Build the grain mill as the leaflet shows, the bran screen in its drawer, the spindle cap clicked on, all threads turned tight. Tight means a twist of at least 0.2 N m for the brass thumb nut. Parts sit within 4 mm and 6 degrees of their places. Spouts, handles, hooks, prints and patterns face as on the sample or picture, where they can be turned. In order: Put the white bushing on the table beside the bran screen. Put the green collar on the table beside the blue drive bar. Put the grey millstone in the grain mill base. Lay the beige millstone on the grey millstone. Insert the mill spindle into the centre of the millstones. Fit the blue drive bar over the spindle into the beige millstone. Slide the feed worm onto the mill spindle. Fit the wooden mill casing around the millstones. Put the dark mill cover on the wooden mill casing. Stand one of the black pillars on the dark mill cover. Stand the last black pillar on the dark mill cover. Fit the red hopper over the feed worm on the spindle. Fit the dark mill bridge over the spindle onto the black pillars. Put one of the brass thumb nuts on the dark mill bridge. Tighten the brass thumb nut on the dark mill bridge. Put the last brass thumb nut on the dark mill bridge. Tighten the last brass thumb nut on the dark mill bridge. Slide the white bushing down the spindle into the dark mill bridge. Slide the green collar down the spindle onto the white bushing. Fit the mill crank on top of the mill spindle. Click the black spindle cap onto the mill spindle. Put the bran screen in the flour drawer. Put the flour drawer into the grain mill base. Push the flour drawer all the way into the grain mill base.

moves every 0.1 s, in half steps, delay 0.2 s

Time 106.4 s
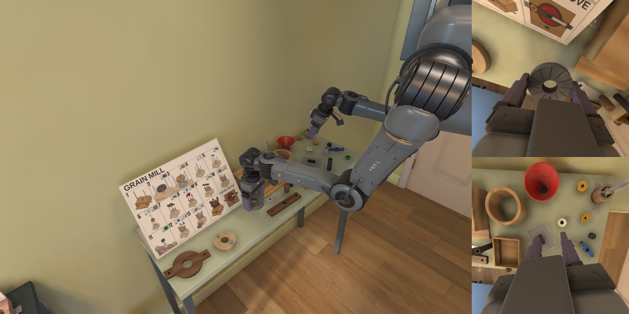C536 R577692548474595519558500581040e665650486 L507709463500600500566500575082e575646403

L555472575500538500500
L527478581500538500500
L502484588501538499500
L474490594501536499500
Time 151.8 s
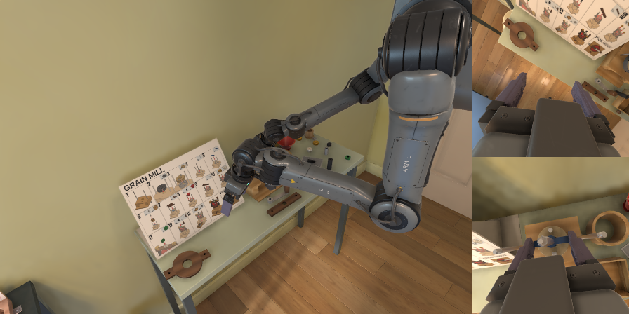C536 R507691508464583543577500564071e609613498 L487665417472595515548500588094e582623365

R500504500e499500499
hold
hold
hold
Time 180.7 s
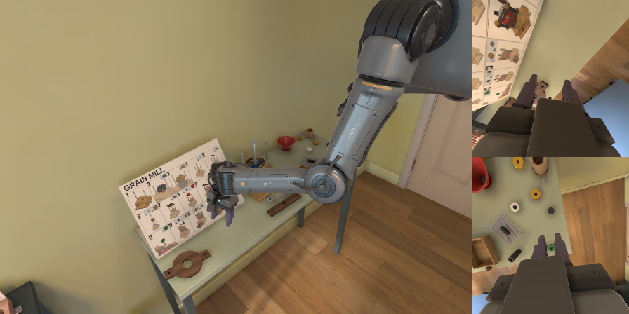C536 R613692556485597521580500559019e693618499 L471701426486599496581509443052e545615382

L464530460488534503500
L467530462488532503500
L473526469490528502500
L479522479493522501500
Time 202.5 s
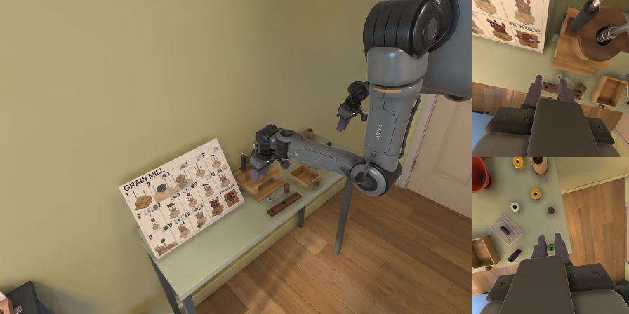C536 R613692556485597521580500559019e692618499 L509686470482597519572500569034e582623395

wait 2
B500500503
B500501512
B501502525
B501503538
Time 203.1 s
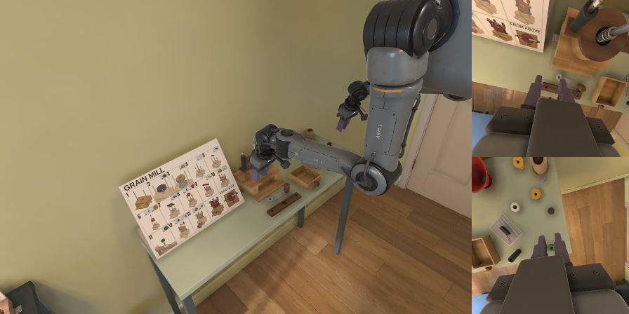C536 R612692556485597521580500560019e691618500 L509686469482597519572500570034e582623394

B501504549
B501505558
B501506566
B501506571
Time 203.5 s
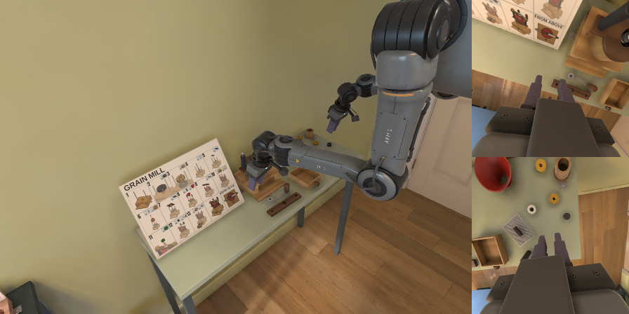C536 R595692552482597518572500570019e679618507 L503686452480597516563500578034e586623386

B502506573
B502506574
B501506571
B501505567
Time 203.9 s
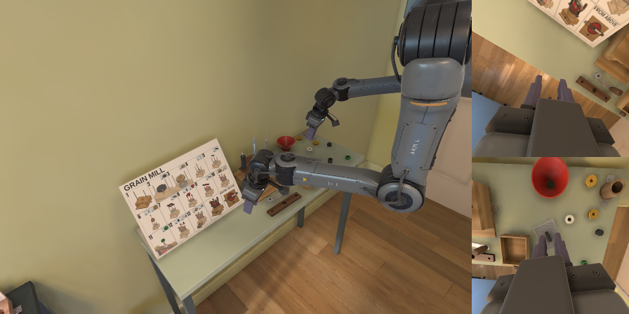C536 R566692540478597514555500584019e658618514 L499686422477597511544500590034e594623376

B501504560
B501504551
B501504540
B501502528
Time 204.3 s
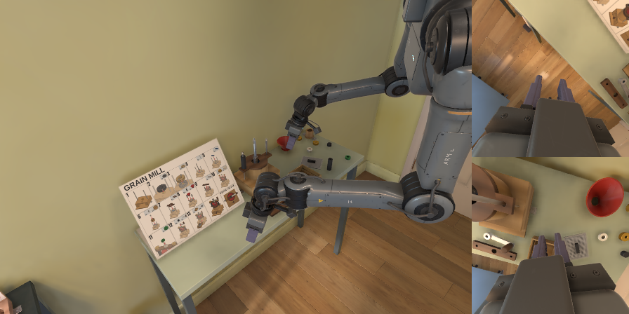C536 R543692523476597510537500593019e639618517 L501686395475597507525500597034e603623369

B500501516
hold
hold
hold
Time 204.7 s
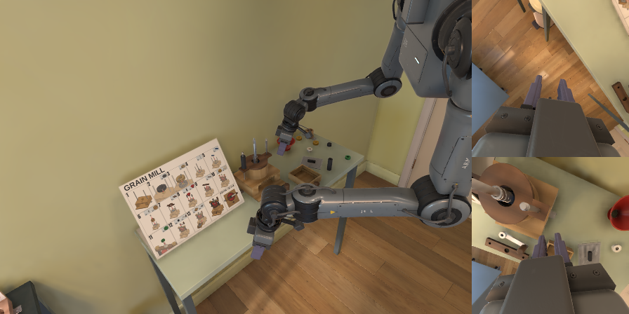C536 R535692516475597508530500595019e634618517 L503686385474597505518500598034e606623367

hold
hold
R514502501500504500522
R533506503500510500500
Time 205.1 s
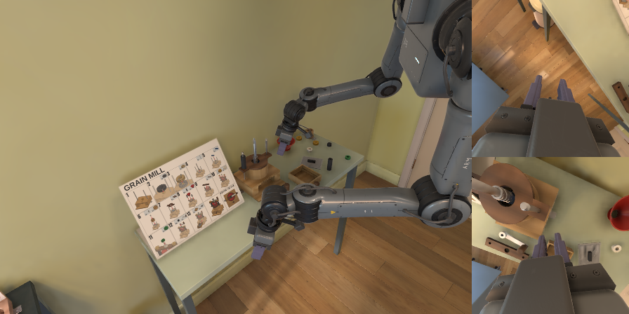C536 R536692516475597508530500595019e634618517 L503686385474597505518500598034e606623367

R560510506500516500500
R579512508500522500500
R593516509500526500500
R598518509500528500500
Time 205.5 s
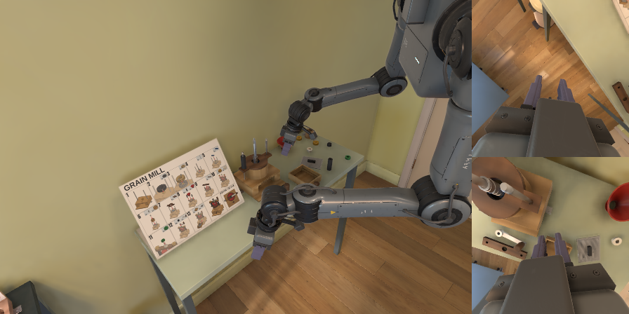C536 R545693517476597510539500592035e645616517 L503686385474597505518500598034e606623367

R600516510500528500500
R601516511500528500500
R600518510500530500500e572460511
R599516511502530499500
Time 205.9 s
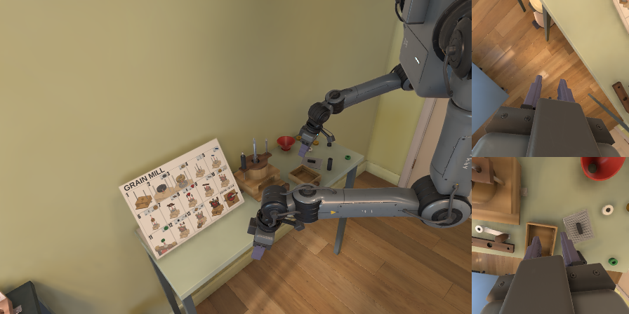C536 R567697519479597514558500582041e664610518 L503686385475597505518500598034e606623367

R591514508500526500500
R578516506500522500500
R548522506500514500500
R522524502500506500500
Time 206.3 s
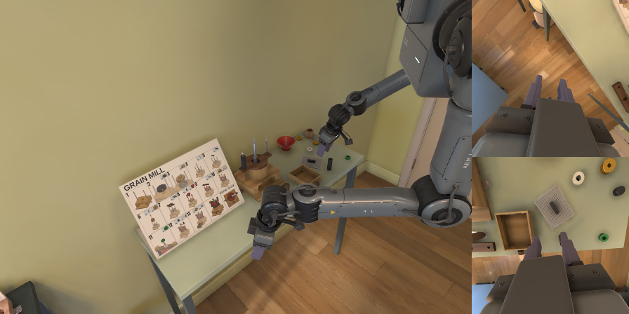C536 R588700521482597519574500568041e677602519 L503686385475597505518500598034e606623367

R506514499
hold
hold
hold
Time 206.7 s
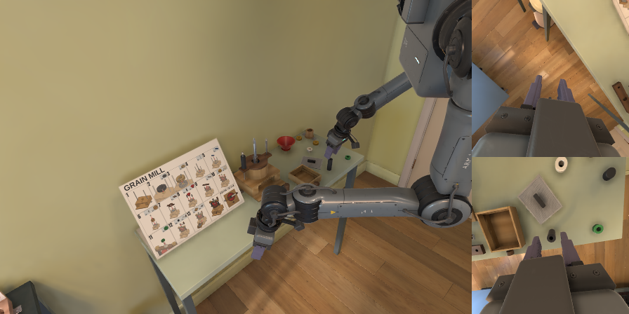C536 R593704522483597519577500564041e678601518 L503686385474597505518500598034e606623367

R498516501
R498532501
R500538500
R500540500502500499500
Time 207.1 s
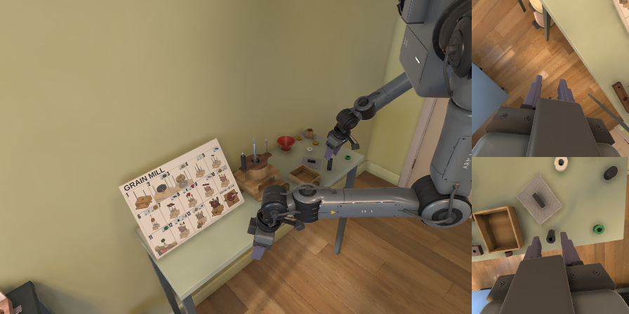C536 R593708522483597520577500564041e676603518 L503686385474597505518500598034e606623367

R500538500
R499530498
R500516500
hold
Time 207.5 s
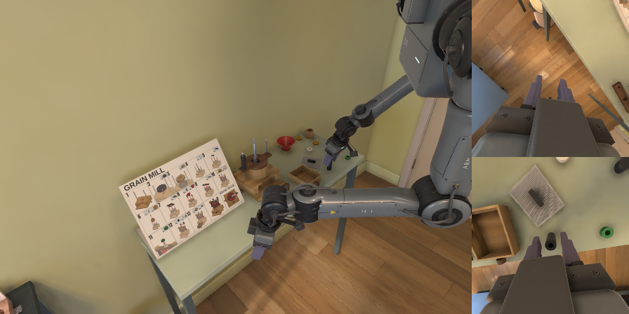C536 R593716522484597520577499564041e672606516 L503686385474597505518500598034e606623367

hold
R500500500500500500469
hold
hold
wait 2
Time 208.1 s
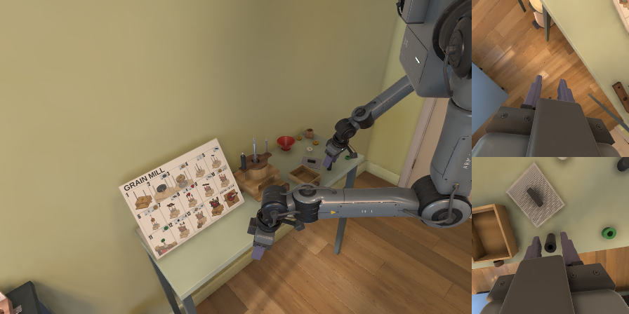C536 R593716522484597520577499564037e672606516 L503686385474597505518500598034e606623367

hold
hold
hold
R500484500e507492510
R497464499e515486515
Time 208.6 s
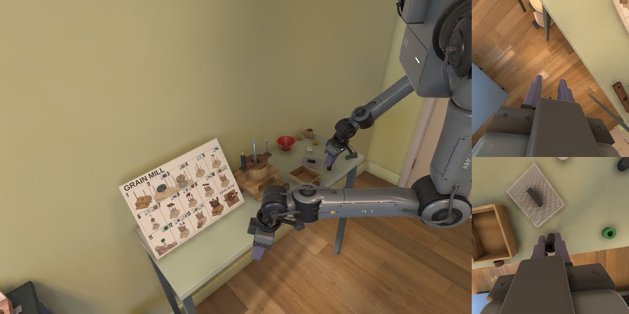C536 R593716522484597520577499564019e672606516 L503686385474597505518500598034e606623367

R489448501
R475438500
R449434498
R427434496
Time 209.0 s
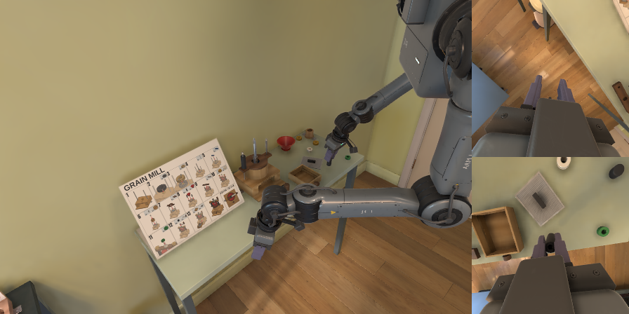C536 R590705522484597520577499564019e675604518 L503686385475597505518500598034e606623367

R416434495
R414434496
R414434496
R414434496
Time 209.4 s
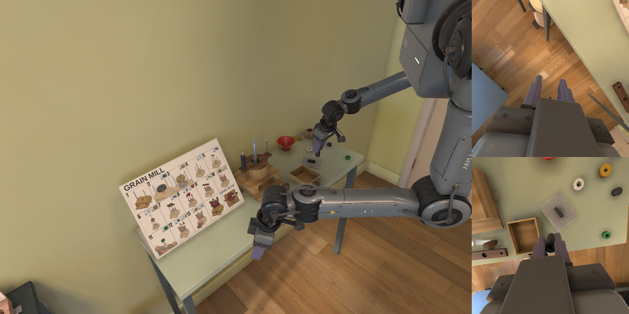C536 R573691521484597520577499564019e668610513 L503686385474597505518500598034e606623367

R414434496
R414436496
R414436496
R412436497
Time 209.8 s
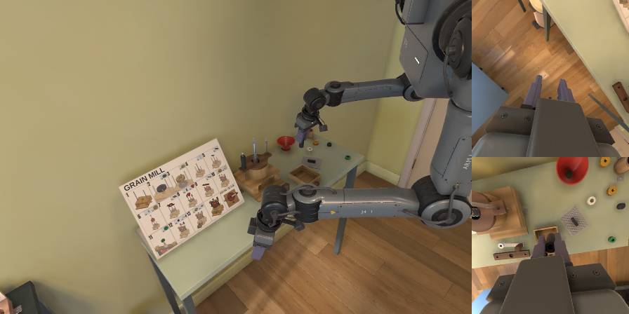C536 R554676520484597520577499564019e652619503 L503686385474597505518500598034e606623367

R410442498
R408452497
R410470496
R415488498
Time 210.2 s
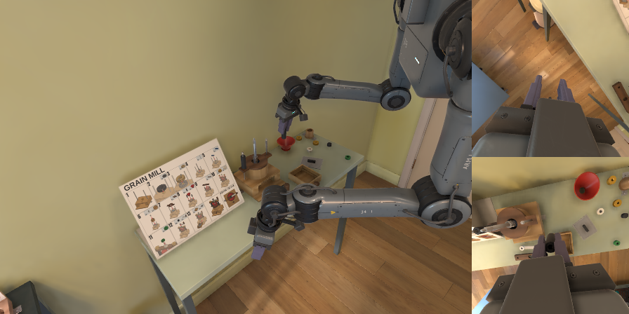C536 R534663519484597520577499564019e631622499 L503686385474597505518500598034e606623367

R440504498
R468512499499500503500
R490512498
hold
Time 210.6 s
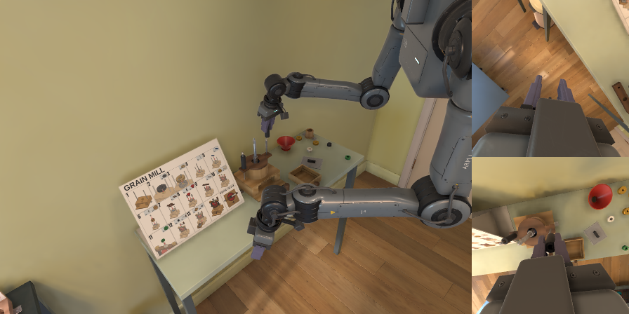C536 R520663519484597520577500564019e618621502 L503686385474597505518500598034e606623367

R500500500
hold
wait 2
R502504499
R502508499499500498500
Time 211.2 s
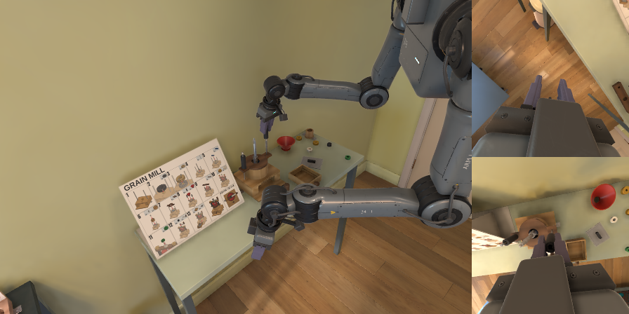C536 R520664519483596520577500564019e618621502 L503686385474597505518500598034e606623367

R500510500
R498510501
R500512500
R500512500
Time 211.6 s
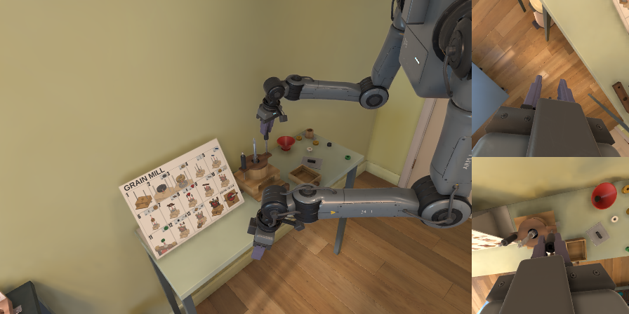C536 R520666519484597520577500564019e618621503 L503686385474597505518500598034e606623367

R500510500
R500510500
hold
hold
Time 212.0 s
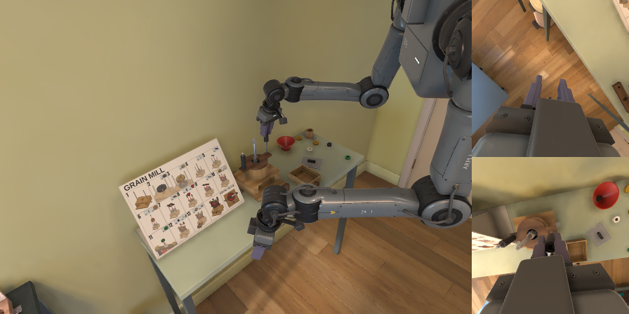C536 R520668519484597520577500564019e618621503 L503686385474597505518500598034e606623367

hold
R500512500
R500528500
R500542500
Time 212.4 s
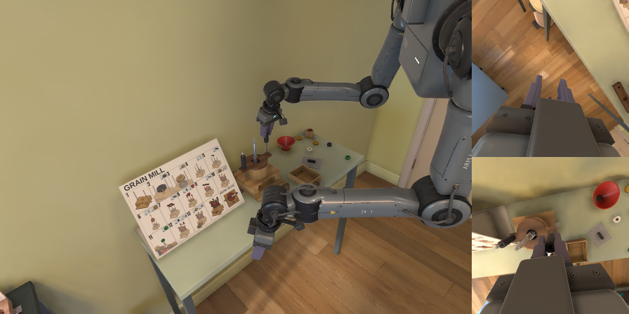C536 R520669519484597520577500564019e618621504 L503686385474597505518500598034e606623367

R500552500e499494523
R500552500
R501546502
R500534500
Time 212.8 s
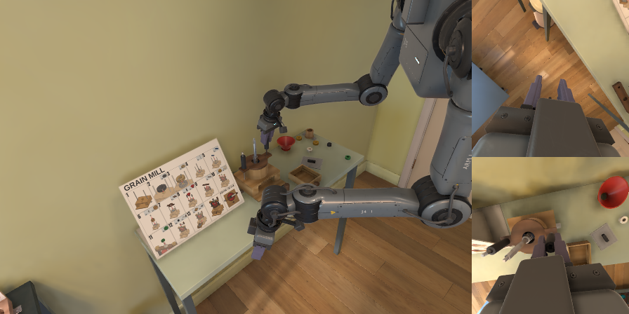C536 R520680519484597520577500564019e618620508 L503686385474597505518500598034e606623367

R500520500
R500508500
hold
hold
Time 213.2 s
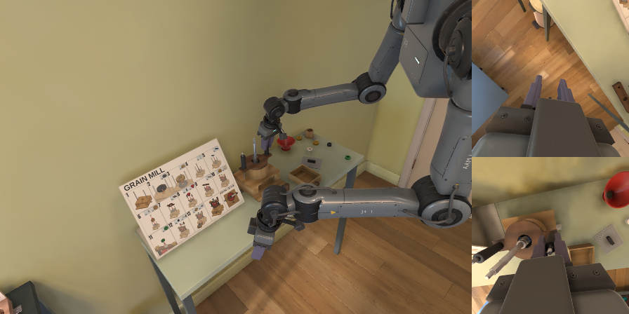C536 R520685519484597520577500564019e618619509 L503686385474597505518500598034e606623367

R500500500500500500515
hold
hold
hold
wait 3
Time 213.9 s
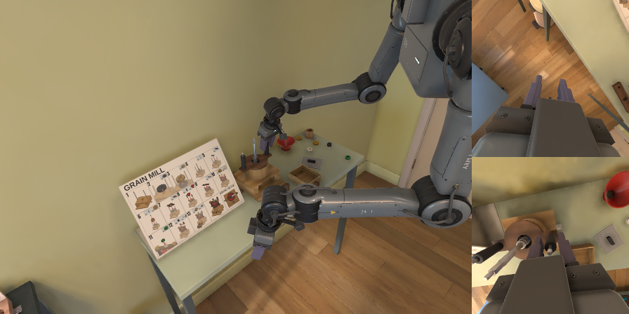C536 R520685519484597520577500564034e618619509 L503686385474597505518500598034e606623367

hold
R511494487
R522486473
R534486461499502503500
R542488455498508505490
R551498452494516510500
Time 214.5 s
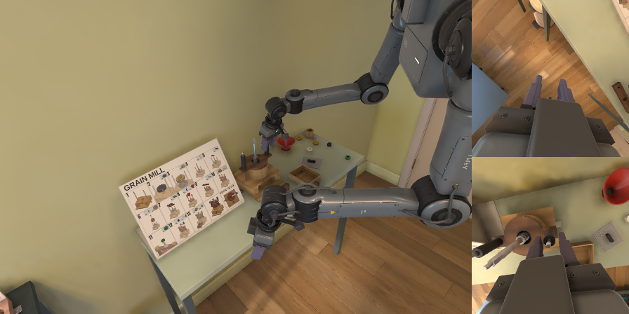C536 R523683515483597520577500564034e623620508 L503686385475597505518500598034e606623367

R556506456490524515500
R554518482489528517500
R547528516489528517500
R542536548489528517500
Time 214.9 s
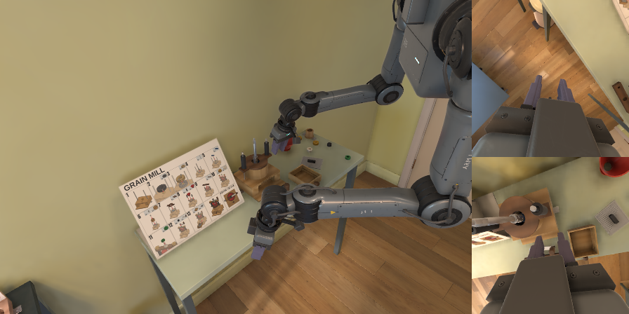C536 R535683505477596517585511552024e638620508 L503686385475597505518500598034e606623367

R539544568489530517500e556492490
R538546575489530517500e548492488
R537542578488530520500e540494481
R536538580488530520500e533496480
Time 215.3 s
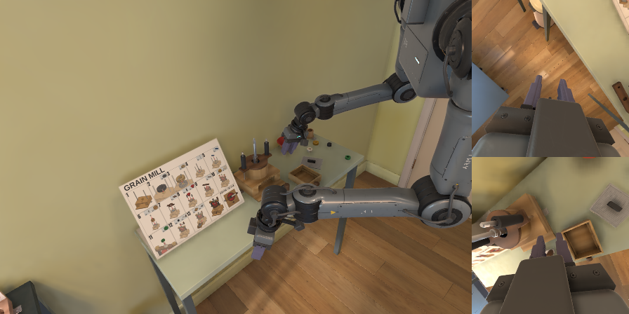C536 R544692517468594515592526530024e650619506 L503686385475597505518500598034e606623367

R535532583489530517500e522498486
R533524587489530517500e515498490
R532518589488530520500e509498495
R533516591488530520500e503498501
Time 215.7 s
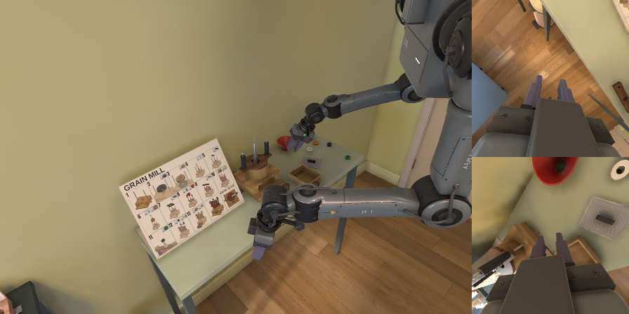C536 R552700535459590515591541506024e655618503 L503686385474597505518500598034e606623367

R531512592489530517500e497500506
R526510582490528515500e492500511
R522510566491522514500
R513516541496514509500
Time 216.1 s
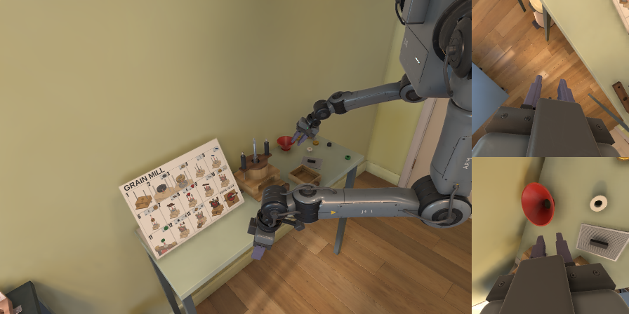C536 R559703555450585518583553481024e655618504 L503686385474597505518500598034e606623367

R506520520497506504500
R503514505
R501504502
hold
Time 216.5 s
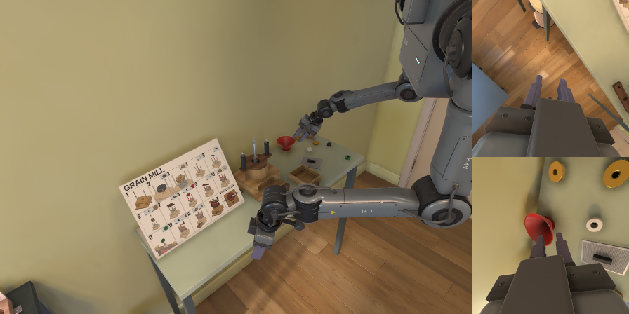C536 R561707563447582519577557472024e653618505 L503686385474597505518500598034e606623367

hold
R494508501
R488518502
R482524505
